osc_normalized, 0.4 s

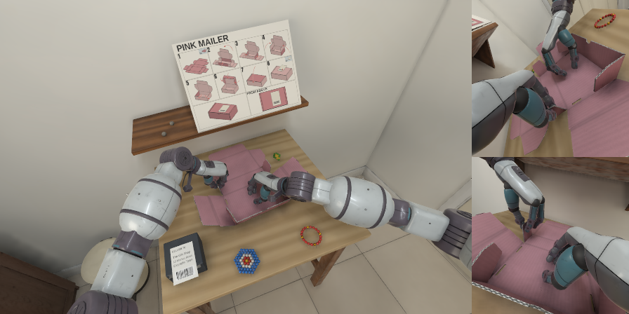R 763 -42 804, 12 37 -92, 99 5 15, 24, tips 25 38 152, 30 81 154, 6 84 153. L 856 85 840, 15 2 -99, -8 100 0, 0, tips 22 -47 153, 30 -65 155, 6 -66 154. Base. Camera 293 122 1551, 68 -16 -71, -33 -94 -11

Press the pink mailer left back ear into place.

[0.000, 0.000, 0.000, 0.000, 0.000, 0.000, 0.49, -0.001, -0.019, 0.001, 0.000, 0.008, 0.000, -0.005, 0.008, 0.002, -0.037, -0.015, 0.019, 0.003, -0.056, 0.000, 1.00, 0.000, 0.000, 0.000, 0.000, 0.000, 0.000, 0.000, 0.000, 0.000, 0.000, 0.000, 0.000]
